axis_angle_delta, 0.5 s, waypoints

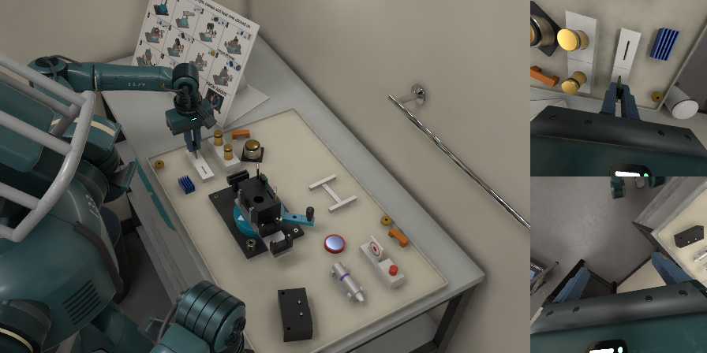R 371 -189 1168, 0 0 -100, 0 100 0, 110. L 152 559 909, 0 0 -100, -82 -57 0, 10. Base. Camera 469 -504 1935, -8 69 -72, 99 12 0

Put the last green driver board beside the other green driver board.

right position: 0.0 0.0 0.0
left position: 10.4 -12.5 10.1; rotation: -0.92 0.33 0.20 0.2; gripper: 0.0
base: 0.0 0.0 0.0
